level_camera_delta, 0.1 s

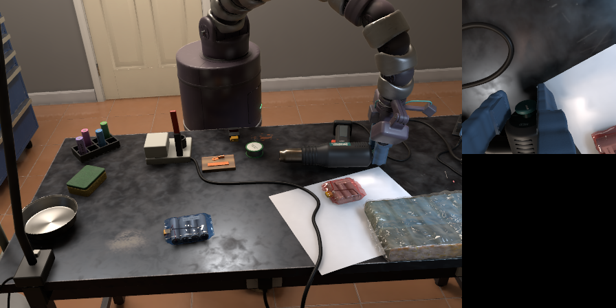R 364 705 999, 0 99 14, -6 14 -99, 40. Camera 737, -3 56 83, 100 5 0

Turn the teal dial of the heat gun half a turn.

R500505501518501499500
